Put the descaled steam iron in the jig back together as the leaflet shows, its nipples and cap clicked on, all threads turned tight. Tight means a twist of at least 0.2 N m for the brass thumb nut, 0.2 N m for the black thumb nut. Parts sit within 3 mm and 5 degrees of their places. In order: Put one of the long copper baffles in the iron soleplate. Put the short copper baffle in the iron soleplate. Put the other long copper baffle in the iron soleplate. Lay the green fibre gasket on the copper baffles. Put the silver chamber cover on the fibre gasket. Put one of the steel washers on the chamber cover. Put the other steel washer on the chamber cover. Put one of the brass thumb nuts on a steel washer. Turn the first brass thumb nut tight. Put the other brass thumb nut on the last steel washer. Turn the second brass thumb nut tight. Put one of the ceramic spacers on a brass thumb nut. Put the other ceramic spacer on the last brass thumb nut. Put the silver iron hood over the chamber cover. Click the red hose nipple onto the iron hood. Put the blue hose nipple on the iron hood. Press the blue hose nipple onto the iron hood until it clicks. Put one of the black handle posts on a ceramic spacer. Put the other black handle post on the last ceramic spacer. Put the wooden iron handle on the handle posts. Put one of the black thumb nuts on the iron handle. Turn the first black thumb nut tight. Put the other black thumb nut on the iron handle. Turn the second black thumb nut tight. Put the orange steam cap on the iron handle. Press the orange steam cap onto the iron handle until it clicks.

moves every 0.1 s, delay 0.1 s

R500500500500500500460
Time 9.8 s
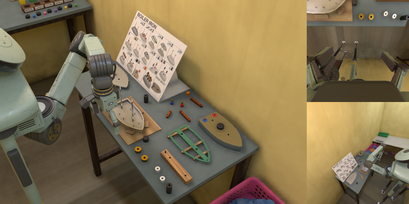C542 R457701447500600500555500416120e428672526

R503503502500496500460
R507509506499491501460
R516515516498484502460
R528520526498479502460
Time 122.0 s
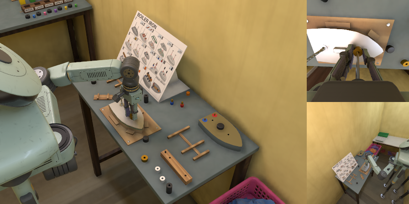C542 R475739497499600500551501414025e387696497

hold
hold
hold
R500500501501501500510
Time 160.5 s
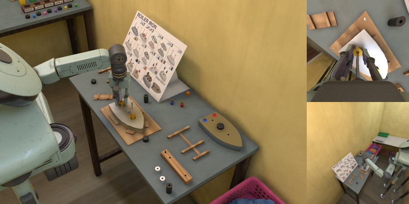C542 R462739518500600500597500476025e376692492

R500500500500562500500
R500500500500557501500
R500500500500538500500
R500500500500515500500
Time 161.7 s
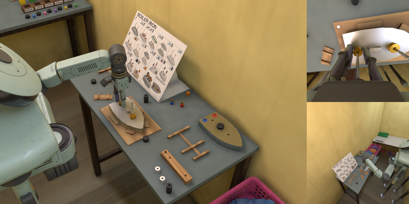C542 R462739518500600500544500410031e377698493

R500500500500453500500e498485496
R500500500500441500500
R500499500501439500500
R500500501501438500500
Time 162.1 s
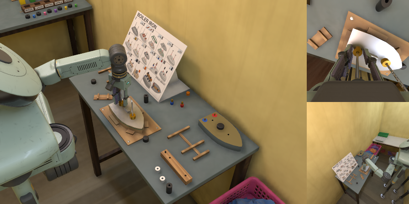C542 R462739518499600500593501464031e377692492

R500500501500437499500
R500500500500439499500
R500500500500438499500
R500500500500438500500
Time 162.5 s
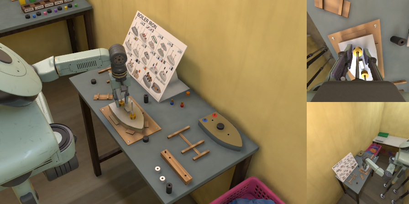C542 R462739518499600500592500539031e376688490

R500500500500441500500
R500499500500463500500
R500500500501485500500
hold
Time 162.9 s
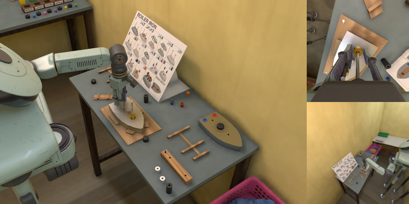C542 R462739518499600500548500588031e377681488

R500500500
R500500500500501499492
hold
hold
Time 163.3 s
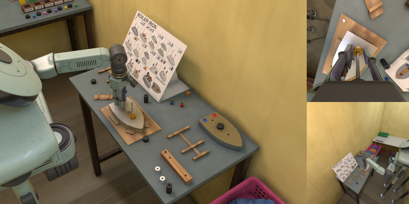C542 R462739518500600501548499588026e376681488

hold
R500499500500500500496
hold
R500499500500504500500
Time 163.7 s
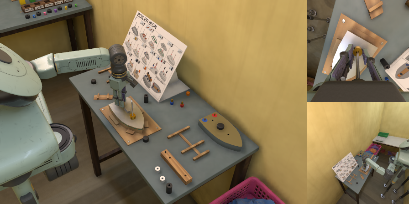C542 R462739518500600501548499588025e376681488

R500499500500524501500
R500500500500547501500
R500500500499560501500
R500500500499562500500
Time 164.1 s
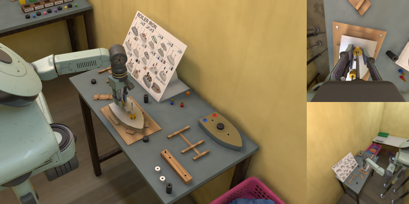C542 R462739518500600501580500560025e376684489

R500500500499562500500
R500500500500562500500
R500500500500562500500
R500500500500562500500
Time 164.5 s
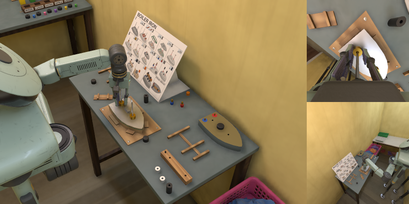C542 R462739518500600500597500476025e376692492

R500500500500561501500
R500500500500558500500
R500500501500539500500
hold
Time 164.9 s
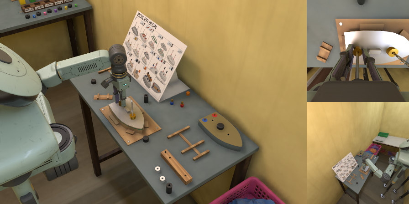C542 R462739518500600500549500413025e377698493

R500500501500503500500
hold
hold
R500500500501499500510
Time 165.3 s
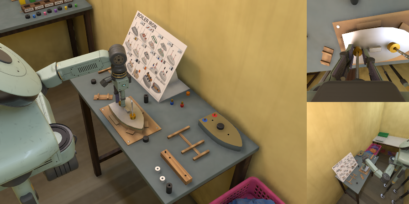C542 R462739518500600500543500410025e377699494

R500500501501499500506
hold
R500500500
R501500499499496500500
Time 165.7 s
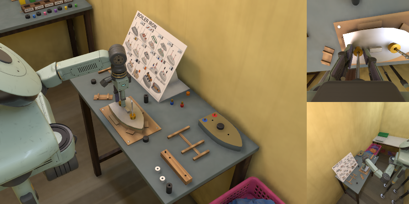C542 R462739518500600501543501410031e377699494

R500500499500476500500e499491498
R500500500500453500500e498476494
R500500500500440500500e496466490
R500499500500438499500
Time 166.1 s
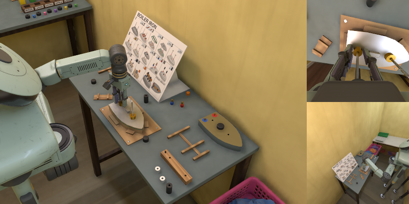C542 R462739518499600500578501437031e377694493

R500499500501439499500
R500500501501437499500e499490496
R500500500500438500500
R500500500500439499500
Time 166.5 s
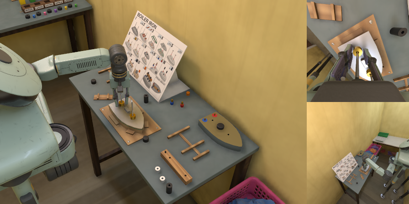C542 R462739518499600501595500530031e377684489

R500500500500439499500
R500500500500443499500e500491496
R500500501500461500500
hold
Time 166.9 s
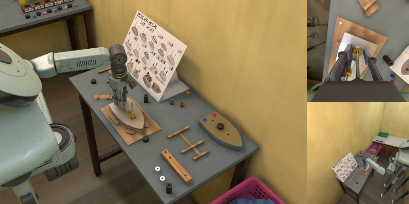C542 R462739518500600501553500585031e377680488

hold
hold
R500500500500500500492
hold
hold
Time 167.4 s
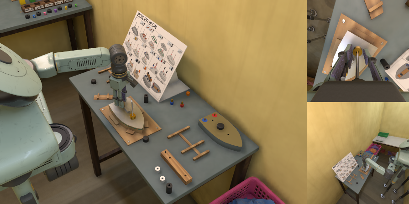C542 R462739518500600500547500588029e377680488

hold
R500500500500513500496
R500500500500537500500
R500500500500555500500
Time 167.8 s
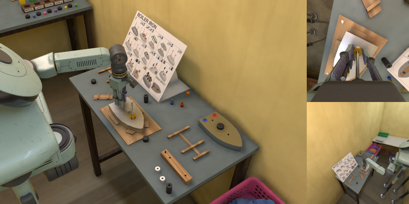C542 R462739518500600500559500581025e377680488

R500500500500560500500
R500500500500562500500
R500500500500562501500
R500500500500563501500
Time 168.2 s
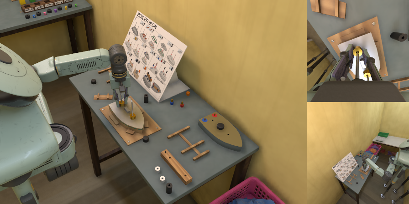C542 R462739518500600501600500497025e376690491

R500500500500561501500
R500500501500563500500
R500500501500562500500
R500500501500548500500
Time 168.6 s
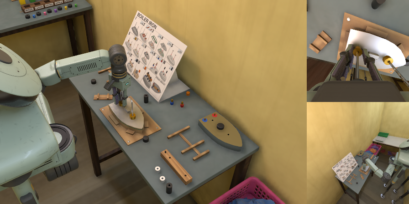C542 R462739518500600500570501429025e377695492

R500500501500526500500
hold
hold
hold
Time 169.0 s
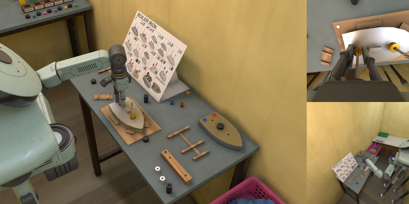C542 R462739518500600500543500410025e377698493

R501500501500499500510
R501500501500499500506
hold
hold
R500500499500487500500
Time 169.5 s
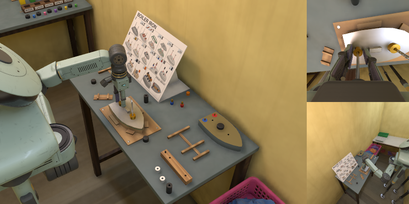C542 R462739518500600500543501410031e377698493

R500500499500464500500
R500500500500445500500
R500499501500438500500e498482495
R500500500500437499500
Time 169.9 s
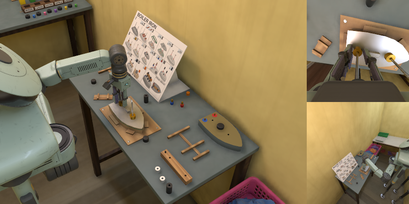C542 R462739518499600500584501445031e377693492

R500500500501438499500
R500500500500439500500
R500499500500439500500
R500500500500439500500
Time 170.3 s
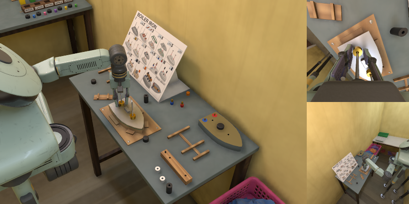C542 R462739518499600500596501529031e377686490

R499500500501437499500
R500500501500452499500
R500500500500476500500
R500500500500493500500
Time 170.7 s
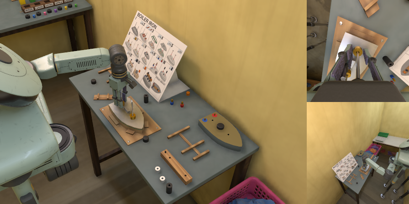C542 R462739518500600500553500585031e377681488

hold
hold
R500500500500500500485
hold
hold
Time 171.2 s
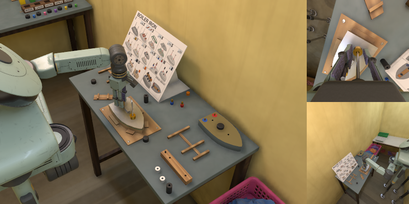C542 R462739518500600500547500588031e377681488

hold
hold
hold
hold
hold
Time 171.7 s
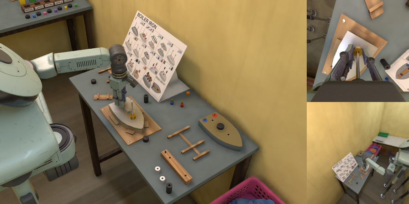C542 R462739518500600501547500588025e377681488

hold
hold
R500500500500513500500
R500500500500537500500
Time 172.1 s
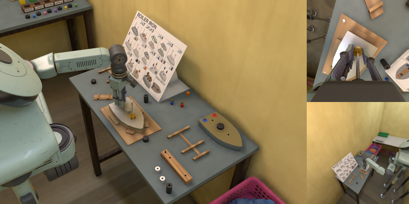C542 R462739518500600501547500588025e377681488

R500500500500555500500
R500500500500561501500
R500500500500561501500
R500500500499562501500
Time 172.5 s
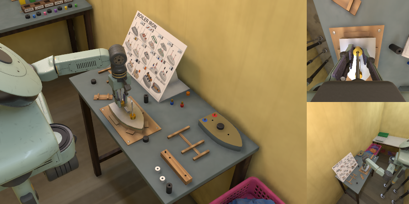C542 R462739518500600501595500530024e376689491

R500500500499561501500e502513505
R500500500500562501500
R500500500500561501500
R500500500500562501500
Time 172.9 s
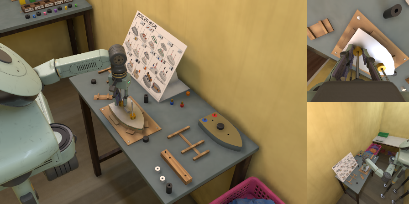C542 R462739518500600501585500447024e377695492

R500500500500550501500
R501500500500527500500
hold
hold
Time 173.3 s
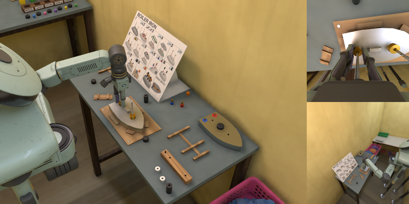C542 R461739518500600500543500410024e377698493

hold
R501500500500500500510
R501500500500500500506
hold
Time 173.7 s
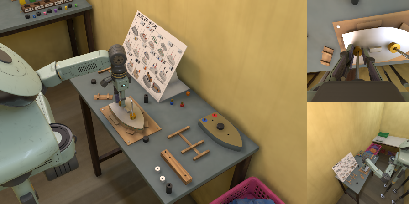C542 R462739518500600500543500410026e377698493

R500500500
R500500500500486500500
R500500500500463500500
R500500500500445500500
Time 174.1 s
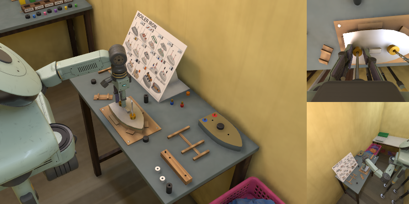C542 R462739518500600500554500416031e377697493

R500499501500439500500
R500500500500439500500
R500500500501437500500
R499500500501438499500e498481493
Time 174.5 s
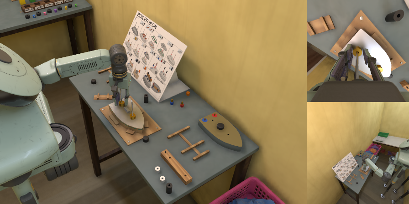C542 R462739518499600500600501497031e377690492

R499500500500438499500
R500499501500437499500
R501500500500438500500
R500500500500452500500
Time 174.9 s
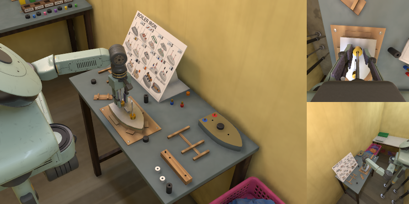C542 R462739518500600500573500568031e376685489

R499500500500475500500
hold
hold
hold
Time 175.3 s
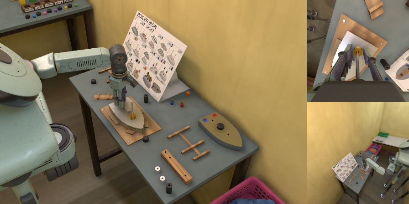C542 R462739518499600500547500588031e377681488

R500500500500500500486
hold
hold
hold
hold
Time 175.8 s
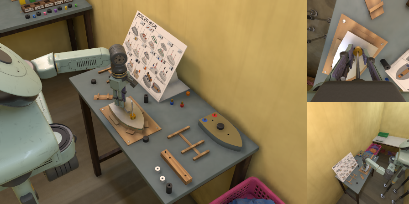C542 R462739518499600500547500588025e377681488

hold
hold
hold
R501500500500511500500
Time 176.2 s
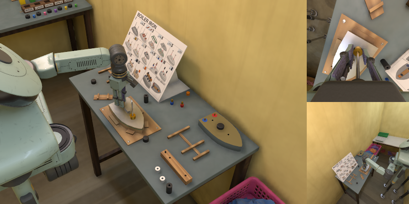C542 R462739518499600500547500588025e377681488

R501500500500531500500
R501500500500547500500
R501500500500552500500
R501500500500553500500
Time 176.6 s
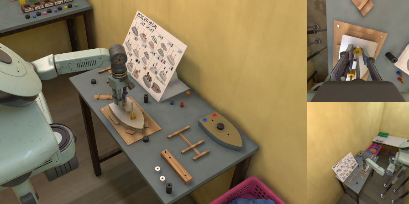C542 R462739518499600500576500565025e376684489

R501500500500554500500
R501500500500554500500
R501500500500555500500
R500500500500555501500
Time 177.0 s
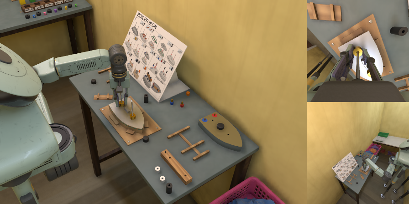C542 R462739518500600501600500498025e376691491

R500500500500554501500
R500500500500542501500
R500500501500522500500
hold
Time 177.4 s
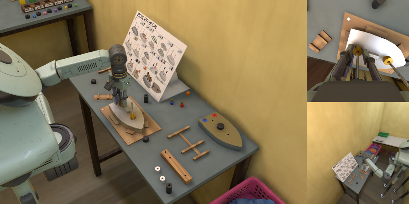C542 R461739518499600500575501434025e377696493

R501500501
hold
R501500501500501500510
R501500501500501500507
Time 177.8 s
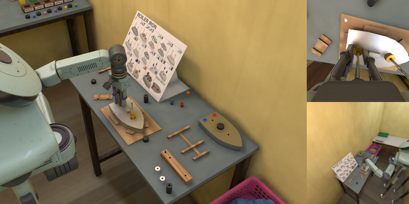C542 R462739518499600500571501429026e377696493

hold
hold
hold
hold
R500490500e500490498
